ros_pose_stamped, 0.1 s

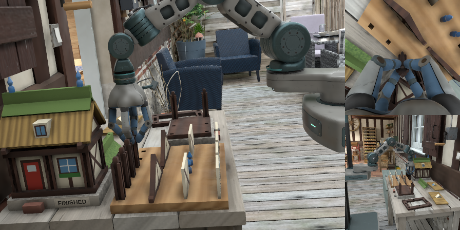R 663 11 115, 0 1 -100, 6 100 1, 15, tips 0 -17 156, 17 0 157, 0 17 156, -17 0 157. Base. Camera 459 1105 460, 7 -96 -25, -99 -5 -10
pose: {position: {x: 0.6627, y: 0.0113, z: 0.1149}, orientation: {x: 0.030, y: 1.000, z: 0.003, w: 0.002}}
gripper: {position: 0.0149}
thumb: {thumb_x: 0.0000, thumb_y: -0.0169, thumb_z: 0.1560}
index: {index_x: 0.0169, index_y: 0.0000, index_z: 0.1569}
middle: {middle_x: 0.0000, middle_y: 0.0171, middle_z: 0.1562}
ring: {ring_x: -0.0168, ring_y: 0.0000, ring_z: 0.1567}
base: {forward: 0.0000, left: 0.0000, turn_left: 0.000}

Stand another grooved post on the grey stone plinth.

pose: {position: {x: 0.6627, y: 0.0114, z: 0.1193}, orientation: {x: 0.030, y: 1.000, z: 0.003, w: 0.002}}
gripper: {position: 0.0000}
thumb: {thumb_x: 0.0000, thumb_y: -0.0048, thumb_z: 0.1500}
index: {index_x: -0.0036, index_y: 0.0000, index_z: 0.1449}
middle: {middle_x: 0.0000, middle_y: -0.0023, middle_z: 0.1453}
ring: {ring_x: 0.0037, ring_y: 0.0000, ring_z: 0.1448}
